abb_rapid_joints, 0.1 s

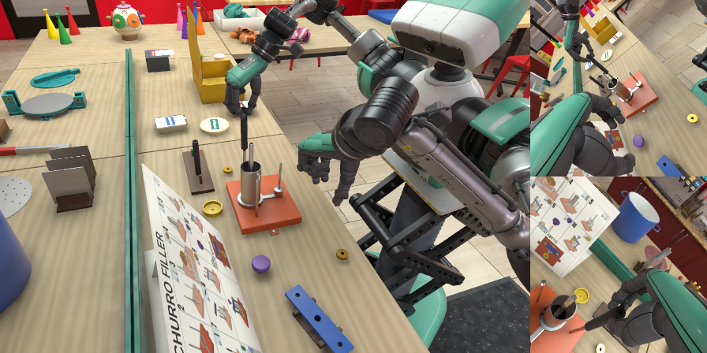R joints 150 53 -119 114 93 -64 48, 532 -154 275, -1 0 -100, 98 21 -1, 9, tips 15 35 124, 24 58 125, 6 60 125, -10 43 56, -22 42 51. L joints 98 57 -54 93 119 -99 -42, 483 217 317, 0 0 -100, -3 100 0, 45, tips 15 -17 124, 23 -77 125, 6 -77 125, -10 -40 66, -21 -39 59. Torso joints 204. Base. Camera 736 607 690, -26 -74 -62, -95 30 4
T_ROB_R: MoveAbsJ [149.7,53.1,-119.3,114.1,93.4,-63.6,47.9], vmax, fine, tool0;
T_ROB_R: g_MoveTo 8.5;
T_ROB_R: Set_thumb [14.8,35.1,123.9];
T_ROB_R: Set_index [24.3,57.7,125.1];
T_ROB_R: Set_middle [6.1,59.6,124.5];
T_ROB_R: Set_ring [-10.4,42.8,55.8];
T_ROB_R: Set_little [-22.0,41.9,50.9];
T_ROB_L: MoveAbsJ [98.3,57.3,-53.6,93.0,119.3,-98.8,-42.0], vmax, fine, tool0;
T_ROB_L: g_MoveTo 44.6;
T_ROB_L: Set_thumb [15.1,-17.1,124.2];
T_ROB_L: Set_index [23.5,-76.8,125.1];
T_ROB_L: Set_middle [6.3,-76.7,125.1];
T_ROB_L: Set_ring [-9.7,-39.9,66.4];
T_ROB_L: Set_little [-20.9,-39.5,59.3];
Set_torso [204.1];
Set_base [0.0,0.0,0.0];

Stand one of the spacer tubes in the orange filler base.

T_ROB_R: MoveAbsJ [149.6,53.6,-119.4,114.7,92.8,-63.1,48.3], vmax, fine, tool0;
T_ROB_R: g_MoveTo 0.0;
T_ROB_R: Set_thumb [16.5,47.3,120.3];
T_ROB_R: Set_index [22.6,50.8,122.8];
T_ROB_R: Set_middle [5.9,55.5,123.1];
T_ROB_R: Set_ring [-10.2,42.4,56.0];
T_ROB_R: Set_little [-21.4,41.1,51.2];
T_ROB_L: g_MoveTo 45.0;
T_ROB_L: Set_thumb [15.3,-16.4,124.0];
T_ROB_L: Set_index [23.3,-76.7,124.9];
T_ROB_L: Set_middle [6.0,-77.2,124.8];
T_ROB_L: Set_ring [-9.8,-39.9,66.5];
T_ROB_L: Set_little [-20.7,-39.5,59.3];
